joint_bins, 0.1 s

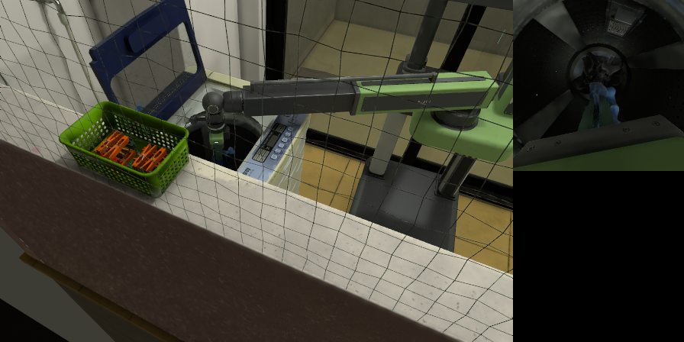R joints 63 336 0 -90 0, 437 -764 735, 0 0 -100, -89 -45 0, 7. Torso joints 491. Camera 1260 -247 1755, -60 -26 -76, -39 92 -1

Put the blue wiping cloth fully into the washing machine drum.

128 128 128 128 128 108 128
